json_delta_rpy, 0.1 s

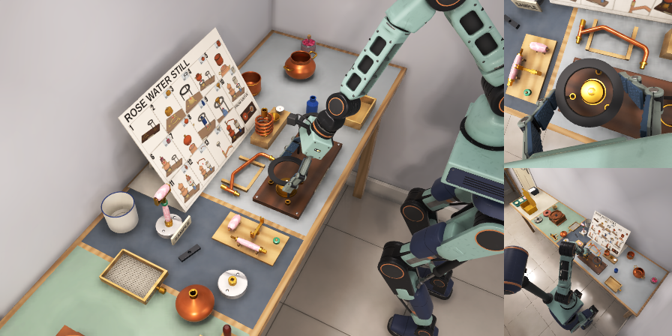R 495 284 96, 41 24 -88, 50 -87 0, 112. Base. Camera 108 1176 1167, 33 -59 -74, -88 -48 -1

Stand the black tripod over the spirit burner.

{"arm": {"position": {"x": -0.2, "y": 0.2, "z": -3.7}, "grip": 0.74}}
